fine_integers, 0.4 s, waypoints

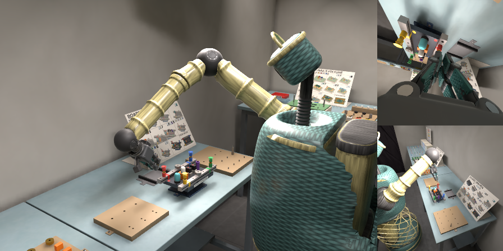R 616 79 148, 4 -73 -68, 100 7 -1, 7. Base. Camera -265 1153 783, 52 -79 -32, -83 -55 0
61594,7850,14768,16690,17905,-7351,672,0,0,0

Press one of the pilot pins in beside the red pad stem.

61482,6911,11083,16685,17906,-7281,4,26,13,5
